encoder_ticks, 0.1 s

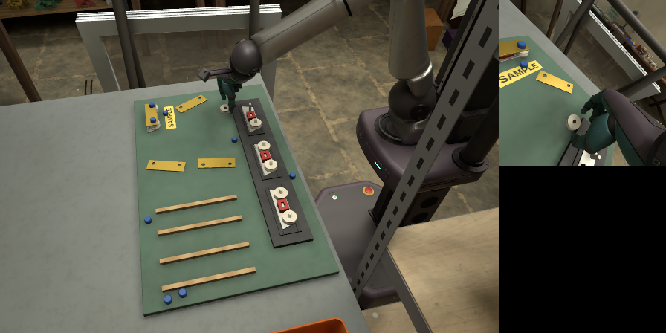R joints 10 23 0 100 -45 52 97, 519 -183 48, 0 0 -100, 18 -98 0, 27, tips 15 18 125, 15 76 125, 6 44 74, -10 40 66, -21 39 59. Torso joints 507. Base. Camera 655 669 737, -15 -65 -75, -97 23 1
2159,2307,2043,3186,1538,2643,3147,27,15,18,125,15,76,125,6,44,74,-10,40,66,-21,39,59,507,0,0,2048

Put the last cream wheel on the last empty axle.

2159,2314,2042,3182,1537,2641,3147,24,15,21,125,15,74,125,6,44,74,-10,40,65,-21,39,59,507,0,0,2048
